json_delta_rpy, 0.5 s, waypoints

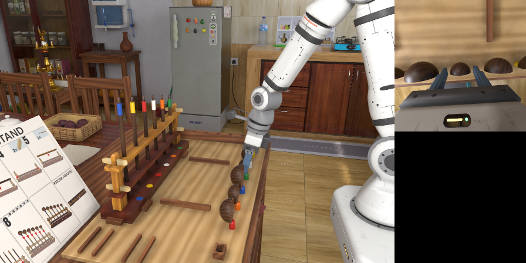R 419 -163 64, 22 -2 -98, -9 -100 0, 62. Base. Camera 393 785 542, 17 -92 -36, -98 -18 -1

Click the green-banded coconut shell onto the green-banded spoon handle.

{"arm": {"position": {"x": 0.5, "y": -0.5, "z": -4.6}, "rotation": {"roll": 0.0, "pitch": -0.1, "yaw": -0.5}, "grip": 0.20}, "base": {"forward": 0.2, "left": 0.0, "turn_left": 0.0}}
